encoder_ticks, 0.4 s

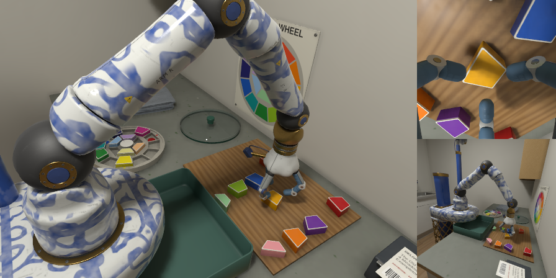R joints 5 47 2 97 -2 36 -12, 547 -34 51, -1 0 -100, 99 16 0, 47, tips 0 -32 132, 27 16 133, -27 16 133. Torso joints 583. Base. Camera 71 -413 614, 45 69 -56, 85 -53 3
2111,2586,2071,3154,2022,2456,1915,47,0,-32,132,27,16,133,-27,16,133,583,0,0,2048

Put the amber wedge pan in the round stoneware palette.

2110,2594,2069,3151,2019,2449,1915,47,0,-32,132,27,16,132,-28,16,132,583,0,0,2048
